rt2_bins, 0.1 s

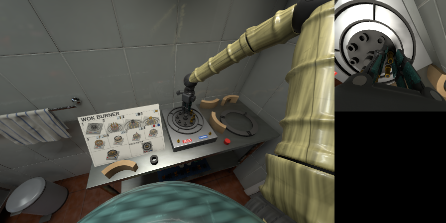R 723 -251 115, 0 0 -100, 68 -73 0, 23. Base. Camera 132 -13 679, 72 -11 -69, -16 -99 0

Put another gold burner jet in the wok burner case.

0 128 128 131 128 128 128 203 128 128 128
